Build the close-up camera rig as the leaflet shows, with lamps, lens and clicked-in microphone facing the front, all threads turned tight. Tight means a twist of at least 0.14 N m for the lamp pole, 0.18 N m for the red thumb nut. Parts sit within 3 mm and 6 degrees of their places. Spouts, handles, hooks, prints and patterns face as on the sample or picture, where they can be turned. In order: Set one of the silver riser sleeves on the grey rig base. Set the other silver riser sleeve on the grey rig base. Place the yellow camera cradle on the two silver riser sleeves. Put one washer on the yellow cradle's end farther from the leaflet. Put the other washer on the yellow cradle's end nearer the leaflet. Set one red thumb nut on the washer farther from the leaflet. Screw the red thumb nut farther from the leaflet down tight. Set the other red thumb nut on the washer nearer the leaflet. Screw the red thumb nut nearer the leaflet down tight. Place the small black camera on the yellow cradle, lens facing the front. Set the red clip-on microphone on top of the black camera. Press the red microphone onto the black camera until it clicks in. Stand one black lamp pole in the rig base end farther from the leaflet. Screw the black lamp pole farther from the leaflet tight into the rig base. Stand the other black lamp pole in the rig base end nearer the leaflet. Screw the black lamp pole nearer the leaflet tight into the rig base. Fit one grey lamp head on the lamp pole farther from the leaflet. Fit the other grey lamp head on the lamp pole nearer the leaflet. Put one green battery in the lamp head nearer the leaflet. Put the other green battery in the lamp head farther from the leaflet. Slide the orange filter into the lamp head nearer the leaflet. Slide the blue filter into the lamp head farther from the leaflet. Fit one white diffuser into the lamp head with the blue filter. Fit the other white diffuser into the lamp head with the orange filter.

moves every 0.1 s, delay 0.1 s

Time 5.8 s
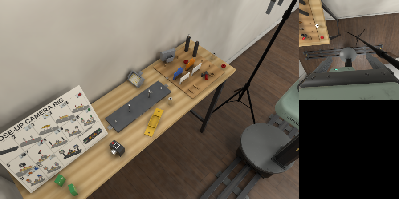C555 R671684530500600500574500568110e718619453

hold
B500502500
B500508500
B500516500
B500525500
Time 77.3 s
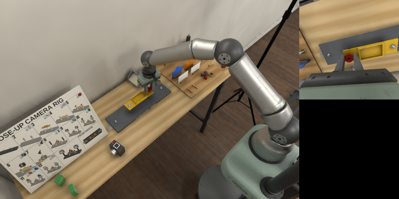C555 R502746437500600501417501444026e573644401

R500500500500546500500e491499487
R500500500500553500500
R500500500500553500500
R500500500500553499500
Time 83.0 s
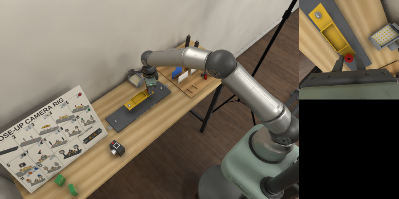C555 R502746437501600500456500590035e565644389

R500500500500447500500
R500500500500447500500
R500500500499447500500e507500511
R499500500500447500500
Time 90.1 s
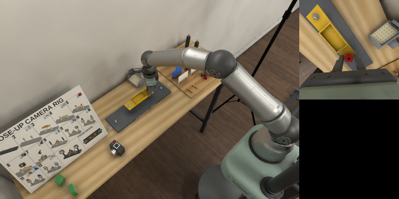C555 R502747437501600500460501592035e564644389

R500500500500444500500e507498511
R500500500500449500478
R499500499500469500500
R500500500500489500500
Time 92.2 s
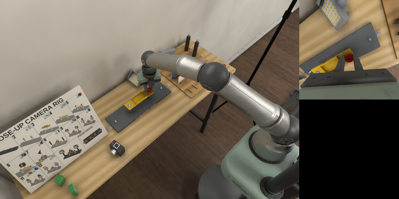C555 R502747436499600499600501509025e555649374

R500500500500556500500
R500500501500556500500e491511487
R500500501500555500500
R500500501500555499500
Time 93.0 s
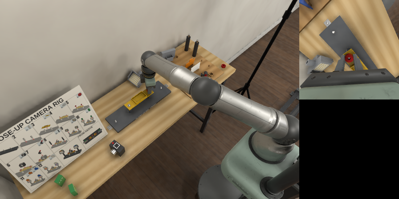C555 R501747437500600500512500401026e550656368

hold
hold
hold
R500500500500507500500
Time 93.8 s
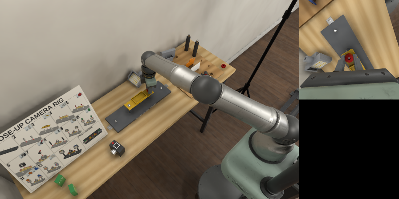C555 R501747437500600500526500403025e550656367

hold
R500500500500510500500
R500500500500517500500
R500500500500513500500
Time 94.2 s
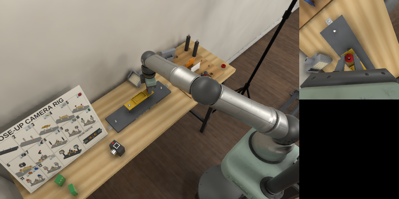C555 R501747437500600500517500401025e549657367

hold
hold
R500500500500502500511
hold
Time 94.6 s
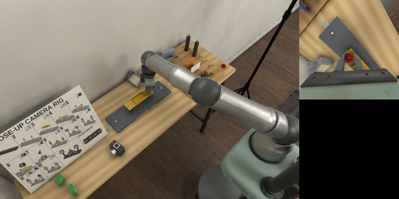C555 R501747437500600500511500401025e549657367

hold
hold
R500497500
R502483501
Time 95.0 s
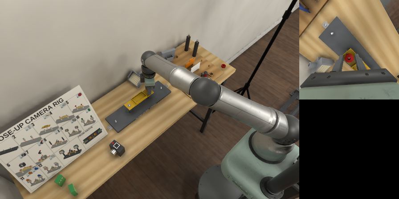C555 R501747437500600500509500400036e549657366

R506469503
R519468510500497500500
R533476518500495500500
R543490524500494500500e512483509
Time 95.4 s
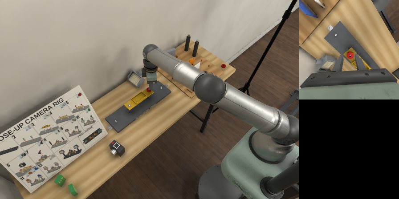C555 R507735440500600500512500401036e555648367

R546502525500493500500
R546508526500492499500
R547508526500492499500
R548508525500493500500
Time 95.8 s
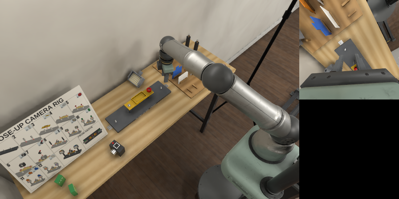C555 R528736451500600500523500403036e560643374

R547508525500493500500
R547508526500493500500e511497522
R547508526500493500503
R547507526500493500500
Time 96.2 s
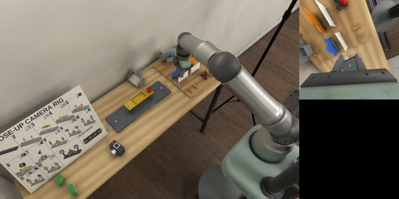C555 R549740462499600500534500406036e565640384

R547507525500493500500
R547508525500492499500
R547508526500492499500
R546508526500493500500e515505528
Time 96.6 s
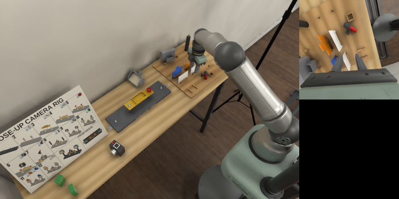C555 R570743474500600500545500411039e573640397

R547508526500493500500
R547508525500493500500
R547508525500493500503
R547508526501493500500
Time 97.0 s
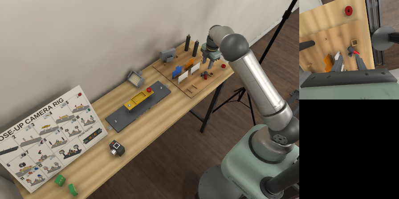C555 R591746485500600499554499416041e581643410

R547508526501493500500
R546509525500493500500e522513528
R543511523500493500500e520516526
R528516515500495500500e515514520
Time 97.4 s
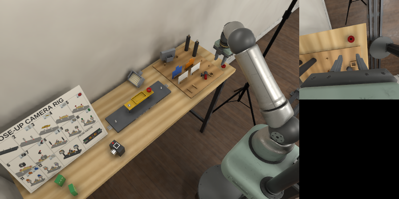C555 R612750496500600499563500423042e592648422

R513519507
R503513503
hold
R500500499
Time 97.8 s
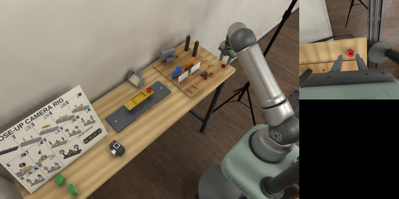C555 R617757500500600499566500425042e594652426

hold
R500501500500499500500
R502505498501495500500
R503510497501492499500
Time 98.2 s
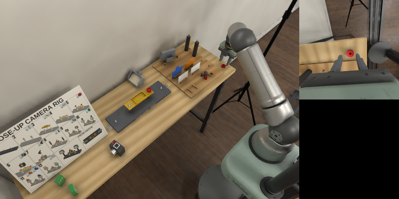C555 R617757499500600500567500426042e594651426

R502516498
R501521500500498500500
R500515500
R500505500
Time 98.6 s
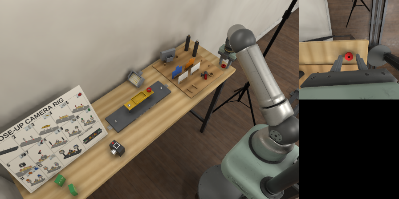C555 R618765498500600500572500430042e594654428

hold
hold
R500500500500500500473
hold
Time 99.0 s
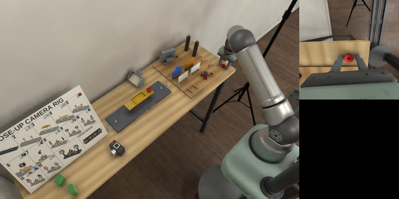C555 R618765499500600500572500430037e594655428

hold
hold
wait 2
R497484499500498500500
R492469495500495500500
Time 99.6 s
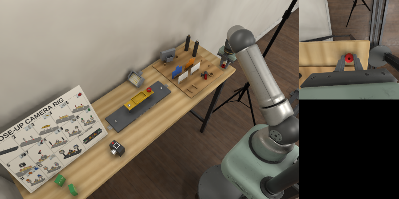C555 R618762498500600500573500431025e594653427

R479468487500486500500
R465476479500477500500
R458483475500472500500
R457487473499470500500e487481473
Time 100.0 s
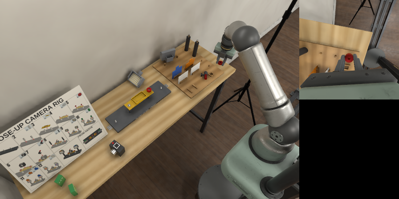C555 R604751490500600501590501457025e591641416

R456489473499469499500
R455489473500469499500
R456488473500470500500
R456489473499470500500
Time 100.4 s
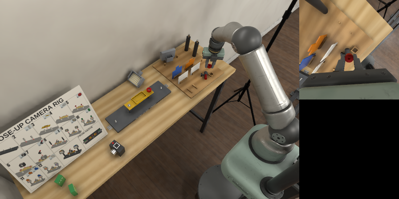C555 R585746478500600501600500503025e587634405

R455489473499470500500
R456490473500470500500
R456491473500470500500
R455492474499470500500
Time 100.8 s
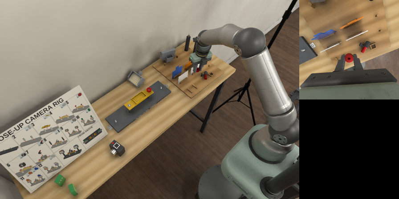C555 R565741466500600501588499548025e585629396

R454493474499470500500e492497484
R455493473500470500500e491498484
R455494472500469500500e492499487
R455496473500469501500e492501490
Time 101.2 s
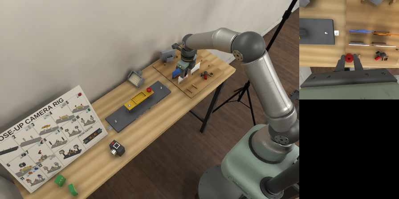C555 R544738454501600501556499583025e581628389

R455497473499470501500
R455497472500470500500
R455498472500470500500
R454499472500470500500
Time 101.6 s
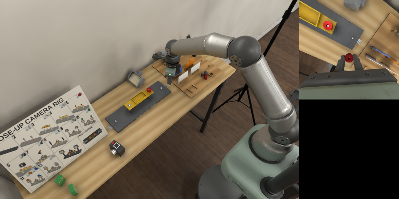C555 R524737442500600500512500599025e577630386

R455500473500470500500
R455501473500470500500
R455501473500470500500
R454501473500470501500
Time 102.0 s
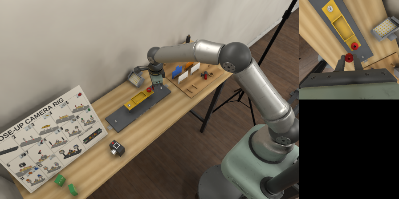C555 R504737430501600500465500594025e570636384

R454501473499470501500
R455502473500470500500e478523495
R456504473500470500500e477526493
R459506474500472501500
